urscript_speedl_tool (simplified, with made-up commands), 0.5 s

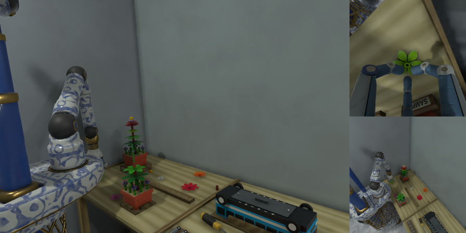R -491 560 1374, 0 100 0, 34 0 94, 18, tips 0 -17 133, 14 8 132, -15 8 132. Base. Camera 599, -1 18 98, 100 6 0

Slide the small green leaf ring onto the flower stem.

speedl(in_tool([0.000, -0.005, 0.058, 0.00, 0.02, -0.02]), a=5)
rq_move(222)
set_thumb([0.000, 0.000, 0.000])
set_index([0.000, 0.000, 0.000])
set_middle([0.000, 0.000, 0.000])
set_base([0.000, 0.000, 0.000])
